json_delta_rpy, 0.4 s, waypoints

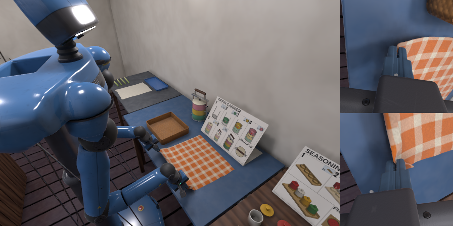R 382 -142 868, 41 11 -91, 88 23 43, 3. L 301 179 868, 42 11 -90, 87 22 43, 2. Base. Camera 197 -673 1749, 20 80 -57, 96 -28 -6

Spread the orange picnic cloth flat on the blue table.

{"right": {"position": {"x": -27.6, "y": -8.2, "z": -24.2}, "rotation": {"roll": -0.2, "pitch": 0.0, "yaw": 0.0}, "grip": 0.06}, "left": {"position": {"x": -27.7, "y": -6.8, "z": -24.9}, "rotation": {"roll": 0.0, "pitch": 0.2, "yaw": 0.0}, "grip": 0.00}, "base": {"forward": -0.1, "left": -0.1, "turn_left": 0.0}}
